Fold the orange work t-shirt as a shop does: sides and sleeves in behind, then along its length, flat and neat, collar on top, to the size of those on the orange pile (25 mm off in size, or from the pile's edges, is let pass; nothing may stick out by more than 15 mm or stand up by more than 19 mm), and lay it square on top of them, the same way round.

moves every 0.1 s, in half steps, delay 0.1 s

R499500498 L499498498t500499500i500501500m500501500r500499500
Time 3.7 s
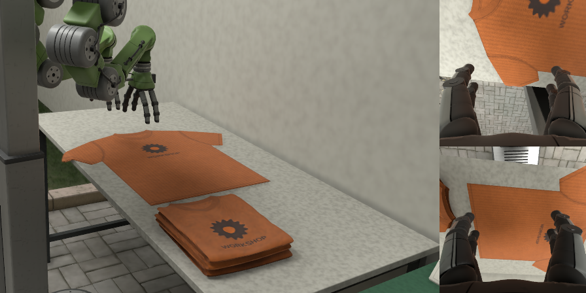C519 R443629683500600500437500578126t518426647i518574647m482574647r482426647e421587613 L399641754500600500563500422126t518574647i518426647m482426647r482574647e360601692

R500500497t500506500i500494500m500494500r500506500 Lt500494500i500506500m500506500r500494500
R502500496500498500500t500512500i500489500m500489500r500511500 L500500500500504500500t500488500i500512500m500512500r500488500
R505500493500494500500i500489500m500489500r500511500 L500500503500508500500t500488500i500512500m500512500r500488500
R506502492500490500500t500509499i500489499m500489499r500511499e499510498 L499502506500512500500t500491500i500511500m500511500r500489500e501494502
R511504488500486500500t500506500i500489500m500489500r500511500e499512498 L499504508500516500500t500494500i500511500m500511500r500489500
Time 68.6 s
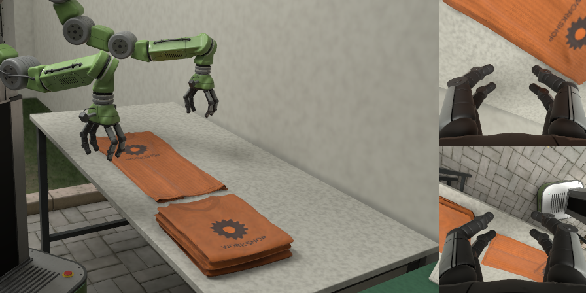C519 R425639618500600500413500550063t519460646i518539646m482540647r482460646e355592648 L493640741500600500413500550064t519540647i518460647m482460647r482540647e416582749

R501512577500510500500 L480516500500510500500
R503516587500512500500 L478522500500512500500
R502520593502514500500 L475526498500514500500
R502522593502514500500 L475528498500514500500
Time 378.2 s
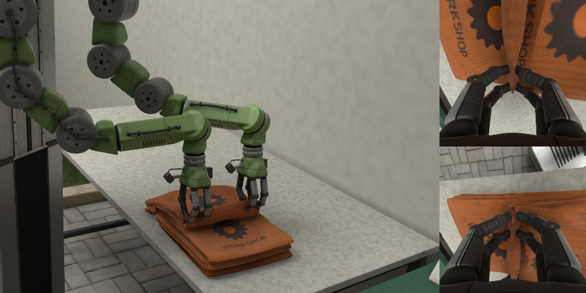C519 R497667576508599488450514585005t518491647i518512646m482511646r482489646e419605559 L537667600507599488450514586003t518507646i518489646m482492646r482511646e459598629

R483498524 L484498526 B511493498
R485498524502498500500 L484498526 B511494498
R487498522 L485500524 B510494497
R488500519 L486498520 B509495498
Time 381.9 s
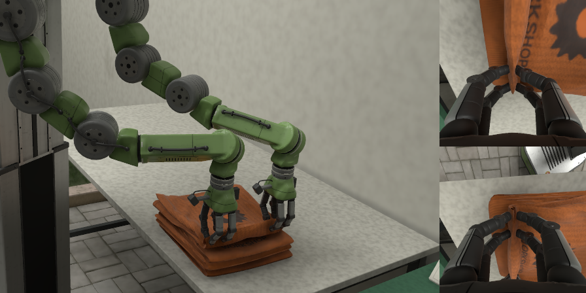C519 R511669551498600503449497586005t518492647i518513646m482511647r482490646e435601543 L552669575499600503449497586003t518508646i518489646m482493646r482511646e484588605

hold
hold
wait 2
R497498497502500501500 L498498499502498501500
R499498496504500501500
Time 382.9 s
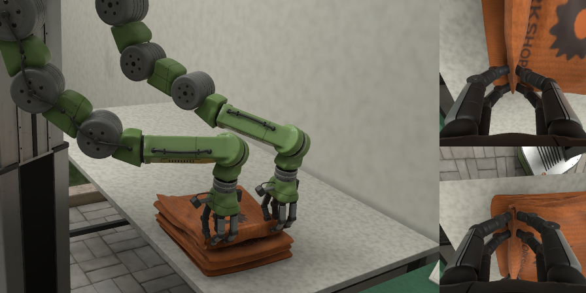C519 R512669549494599510448489585005t518492646i518513646m482512647r482491645e438599541 L553669574495599509448489585003t518508646i518489646m482493646r482511646e490583601

R502498485512496505500 L502498491512496507500
R503496487512498505500m500463476 L500498492512498505500
R502498491509500504500i500464478 L497498495509498502500e522482480
R499498496 L495496497504498501500
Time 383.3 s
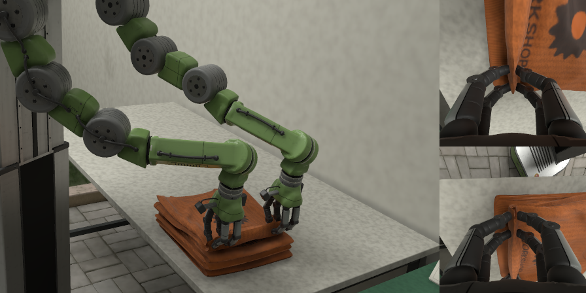C519 R513669547490598517447480583005t518492646i518513646m482512647r482491645e442597538 L554669572490598517447480583003t518508646i518489646m482493646r482511646e496577595

hold
R498496499500500500500 L496494501
hold
hold
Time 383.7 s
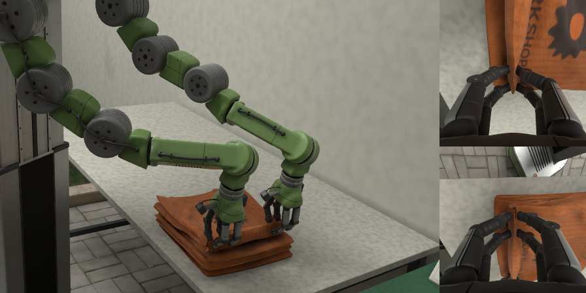C519 R513668547490598518447480583005t518492646i518513646m482512647r482491645e442597538 L553669572490598518447480582003t518508646i518489646m482493646r482511646e497577595

hold
hold
R498500499 L496498499
L496500499
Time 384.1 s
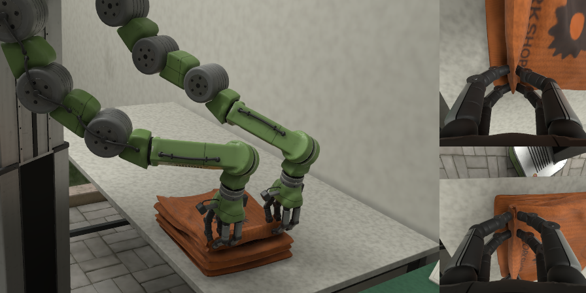C519 R513669547490598518447479583005t518492646i518513646m482512647r482491645e443597538 L554669572490598518447480582003t518508646i518489646m482493646r482511646e497577595

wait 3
Rt500521488i500469482m500467480r500528483 Lt500480488i500530482m500530481r500470482
Rt500502497i500489494m500489493r500507495 L494498499t500499497i500509495m500508494r500491494
Rt500478500i500515500m500516499r500481501 Lt500522500i500483500m500480500r500517500
Rt500473500i500525500m500526499r500471501 Lt500525501i500472501m500469500r500526500
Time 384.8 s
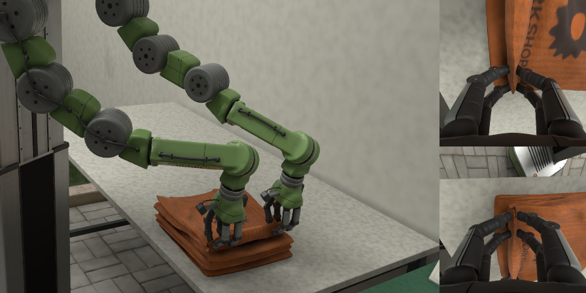C519 R513669547490598518447480583006t518490646i518512646m482513647r482490645e443597538 L553669572490598518447480582004t518510646i518490645m482492646r482512646e497576595

R498498499t500470500i500530501m500529500r500469501 Lt500530501i500468502m500466501r500530501
Rt500484500i500519500m500519500r500481500 Lt500516500i500481500m500479500r500519500e500502500
R498496499t500494500i500507500m500507500r500493500 L496494501t500506500i500493500m500493500r500507500
R496496499498498499500t500501500m500500501 L496494501498500499500i500500499r500500501
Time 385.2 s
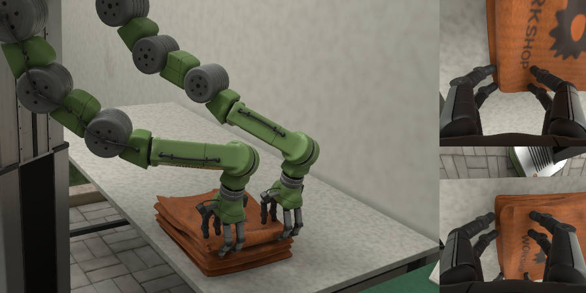C519 R513669547490598518448479583061t518461646i518538646m482538646r482462646e443597538 L553669572490598518447480582061t518539647i518462647m482461646r482538646e497577595

R498496500i500498500m500499500r500501500 L496492501i500501500m500502500r500498500
R498496500498500499500
R498494500i500499500m500499500r500501500 L496494501498500499500r500499500
R498496500498500499500
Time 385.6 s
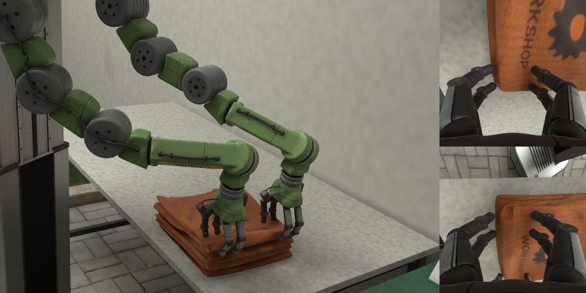C519 R513668546490598516447481583061t518462646i518538646m482538646r482461646e442597538 L553668572490598517447481583061t518538647i518461646m482461646r482538646e496578595

R498496500498500499500 L496496501498500499500
R496496499498500499500 L496494501
L496494501498500499500
R496498501498500499500e504496499 Le495510503
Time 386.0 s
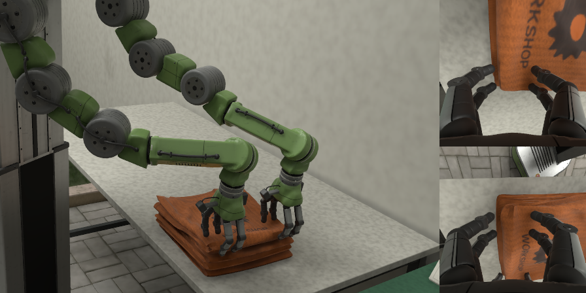C519 R513667546491599515447483583060t518462646i518538646m482538647r482462646e441598539 L553668572491598515447483583061t518538647i518462646m482462646r482538647e494579597

R498496500e502490501 L496496501498500499500
Re502492500
hold
hold
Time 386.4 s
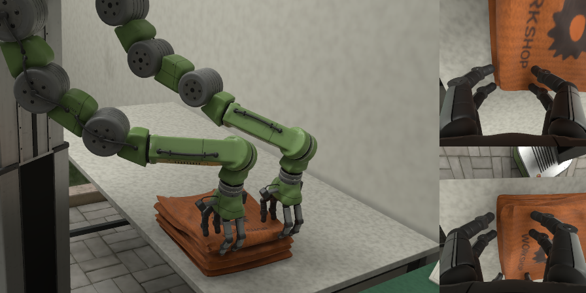C519 R513667546492599514447484583060t518462646i518538646m482538647r482462646e441597539 L553668572492599514447484583061t518538647i518462646m482462646r482538647e493580597

hold
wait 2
L496496501
R498496500t500495500i500505500m500505500r500496500 L496494501t500504500i500496500m500496500r500505500
R498492500500500498500t500490500i500510500m500510500r500490500 L496490501t500510500i500490500m500490500r500510500
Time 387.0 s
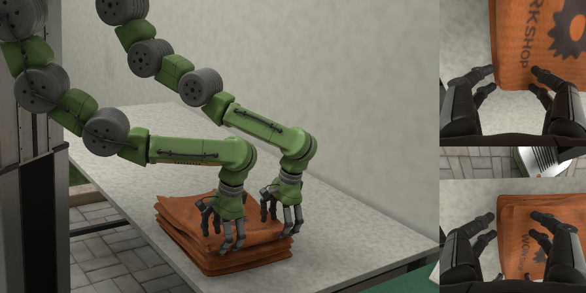C519 R513667546492599514447484583061t518461646i518539646m482538647r482461646e441597539 L553667572492599514447484583062t518539647i518461646m482461646r482539647e493580597

R498484499498500499500t500485500i500515500m500516500r500485500 L496484501498500499500t500515500i500485500m500485500r500515500
R496476499498500499500t500483500i500518500m500518500r500482500 L496474501t500518500i500482500m500482500r500518500
R497464503495500497500t500484500i500517500m500517500r500483500 L495464503497500497500t500515500i500483500m500483500r500517500
R495456503495500497500i500511500 L497454505495500497500t500510500
